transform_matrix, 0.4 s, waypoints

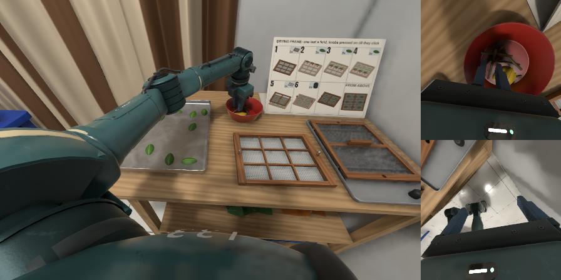R 418 -360 129, 0 0 -100, 0 -100 0, 110. L 675 260 31, 19 2 -98, -38 -92 -9, 20. Base. Head 32 44. Camera 99 43 408, 61 38 -70, 53 -85 0
right matrix: 1.000 -0.001 0.000 0.418 -0.001 -1.000 0.000 -0.360 0.000 0.000 -1.000 0.129; gripper: 0.110
left matrix: 0.905 -0.381 0.190 0.675 -0.391 -0.920 0.016 0.260 0.169 -0.089 -0.982 0.031; gripper: 0.020
base: 0.000 0.000 0.000
head: 0.558 0.769

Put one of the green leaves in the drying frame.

right matrix: 1.000 -0.001 0.000 0.419 -0.001 -1.000 0.000 -0.360 0.000 0.000 -1.000 0.130
left matrix: 0.905 -0.381 0.190 0.675 -0.391 -0.920 0.016 0.261 0.169 -0.089 -0.982 0.045
base: 0.000 0.000 -0.001
head: 0.555 0.769
